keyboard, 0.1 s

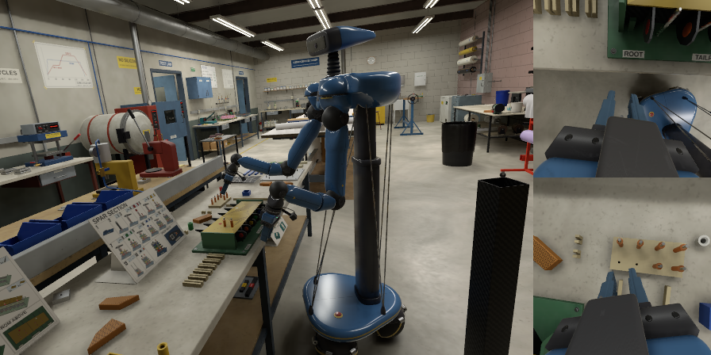R -322 557 1901, -47 88 0, -1 0 100, 25. L -54 575 1234, -31 94 14, 40 0 91, 26. Base. Camera 1434, -2 25 97, 100 9 0

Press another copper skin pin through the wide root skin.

R> a4 f3 w20
